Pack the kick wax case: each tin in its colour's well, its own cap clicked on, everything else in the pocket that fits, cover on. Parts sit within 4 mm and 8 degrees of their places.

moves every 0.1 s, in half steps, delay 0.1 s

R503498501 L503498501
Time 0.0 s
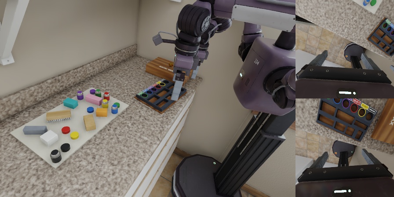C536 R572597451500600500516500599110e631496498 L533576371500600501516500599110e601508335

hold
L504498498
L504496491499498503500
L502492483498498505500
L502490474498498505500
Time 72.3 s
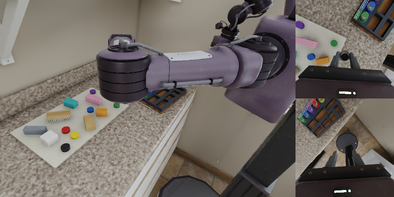C536 R591575431500600500595500531048e654478466 L491621413506596528598500481030e496539319

L566492587502514499500
L566492587500514500500
L566492587501514502500e494500600
L566492587501514502500e501496601
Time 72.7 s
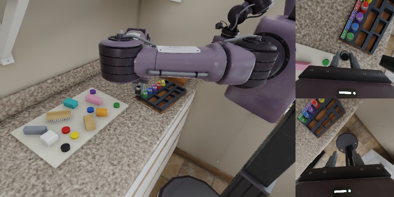C536 R591575431500600500595500531048e654478466 L506620433509596528595500470030e492541339

L568490586500514500500
L568492586500516500500
L566492587501516502500
L566492587503514501500
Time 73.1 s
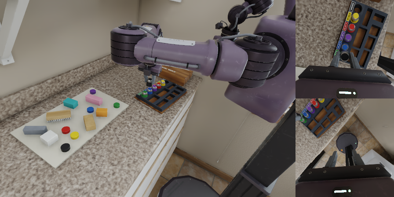C536 R591575431500600500595500531048e654478466 L520619453512596526591500459030e493540361

L568490586502514499500e539492597
L567492585500514500500
L565492586501514502500
L565498586502514499500
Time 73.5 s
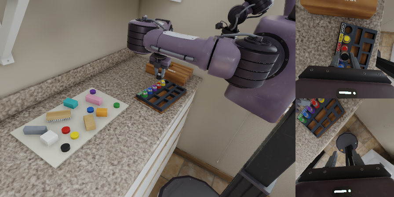C536 R591575431500600500595500531048e654478466 L535617473515596525586500449030e502539383

L563508582502514499500
L554534569501512502500
L541556553501510502500
L520560526502506499500
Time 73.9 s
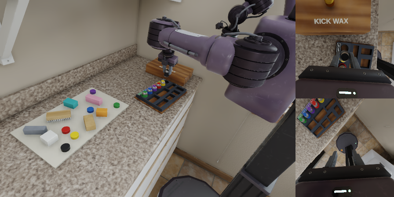C536 R591575432500600500595500531048e654478466 L548623490517596523580500440030e518541401

L505548504
L495526496503500501500
L496508493
L499500494500500500500
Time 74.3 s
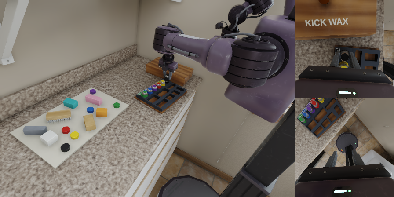C536 R591575432500600500595500531048e654478466 L549631493518596524579500439030e524546405

hold
hold
hold
hold
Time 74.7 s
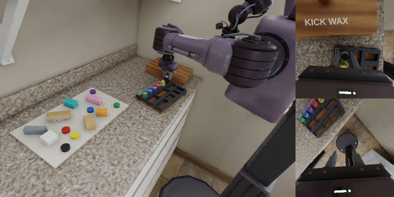C536 R591576432500600500595500531048e654478466 L549631493518596523579500439030e524546405

hold
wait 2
L499498494
L498498492
hold
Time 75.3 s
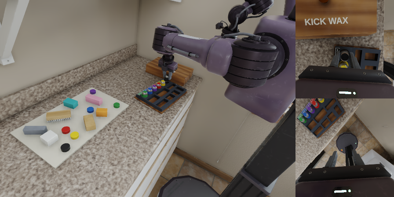C536 R591575432500600500595500531048e654478466 L549631492518596523579500439030e524546405

hold
hold
hold
L501502497
L501506497
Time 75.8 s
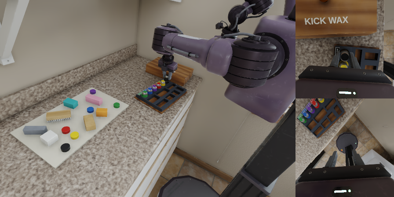C536 R591575432500600500595500531048e654478466 L549632492518596523579500439030e523546405

L500508496
L500508496
L498508496
L500508496
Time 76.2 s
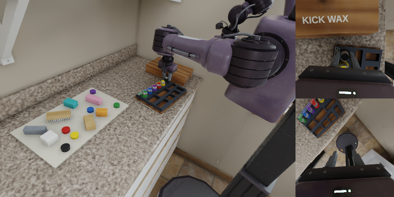C536 R591575432500600500595500531048e654478466 L549634492518596523579500439030e524547405

L500508496
L500508496
L500508496
L500506496
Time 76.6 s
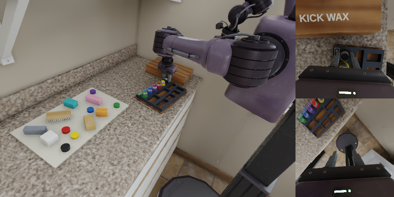C536 R591575432500600500595500531048e654478466 L549636492518596523579500439030e525549405

L500506496
L500506496
hold
hold
